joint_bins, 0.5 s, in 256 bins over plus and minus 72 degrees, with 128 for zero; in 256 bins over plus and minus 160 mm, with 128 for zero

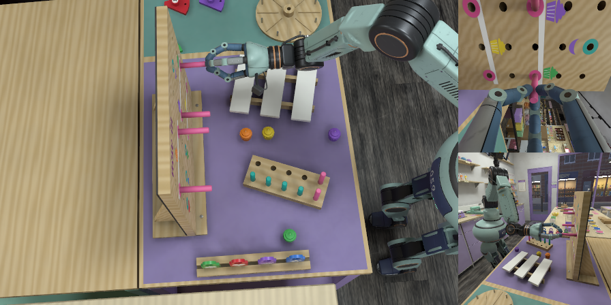R joints 38 53 96 -40 -70 50, 648 -327 240, 100 0 -2, 2 -50 87, 7, tips 0 -12 145, 9 5 145, -10 6 145. Torso joints 302. Base. Camera 573 342 1368, 3 -35 -94, -100 6 -6

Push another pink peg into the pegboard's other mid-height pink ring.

127 129 126 128 129 129 20 128 128 128 128 128 128 128 128 128 128 128 128 128
